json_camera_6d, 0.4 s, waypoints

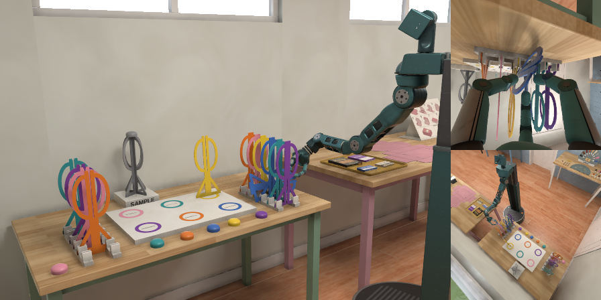R 340 114 2156, -54 65 -54, 54 -22 -81, 32, tips 0 -24 152, 21 12 152, -21 12 153. Base. Camera 1416, -2 -97 -22
{"arm": {"position": [0.340, 0.114, 2.156], "rotation": [0.642, 0.731, 0.230, 0.542, -0.222, -0.811], "gripper": 0.032, "thumb": [0.000, -0.024, 0.152], "index": [0.021, 0.012, 0.152], "middle": [-0.021, 0.012, 0.153]}, "base": [0.000, 0.000, 0.000]}

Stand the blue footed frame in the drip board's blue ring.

{"arm": {"position": [0.340, 0.116, 2.155], "rotation": [0.653, 0.721, 0.232, 0.541, -0.229, -0.810], "gripper": 0.025, "thumb": [0.000, -0.020, 0.152], "index": [0.017, 0.010, 0.152], "middle": [-0.016, 0.009, 0.153]}, "base": [0.000, 0.000, -0.001]}
